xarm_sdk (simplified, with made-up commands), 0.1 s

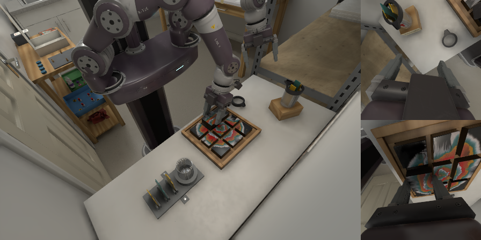R 339 64 55, 1 -32 -95, 100 0 1, 55. L 344 340 177, 34 5 -94, -75 -58 -31, 94. Base. Camera 652 -283 611, -54 34 -77, 64 76 -12
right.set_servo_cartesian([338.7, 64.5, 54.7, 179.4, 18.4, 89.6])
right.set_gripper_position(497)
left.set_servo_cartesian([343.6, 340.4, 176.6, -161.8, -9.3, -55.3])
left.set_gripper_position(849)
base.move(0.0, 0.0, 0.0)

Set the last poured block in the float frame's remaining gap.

right.set_servo_cartesian([334.8, 63.0, 49.9, 179.9, 18.7, 89.8])
right.set_gripper_position(417)
left.set_servo_cartesian([343.7, 340.2, 176.6, -161.8, -9.3, -55.3])
